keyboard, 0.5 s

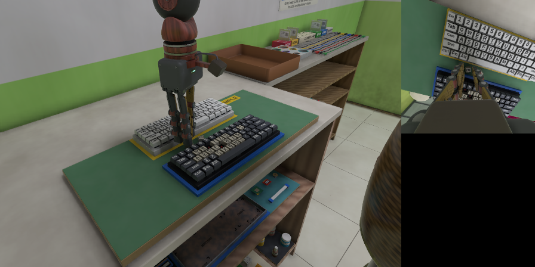R -43 305 475, 0 100 0, 46 0 89, 22. Camera 364, -2 54 84, 100 3 0

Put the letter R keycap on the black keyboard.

> f9
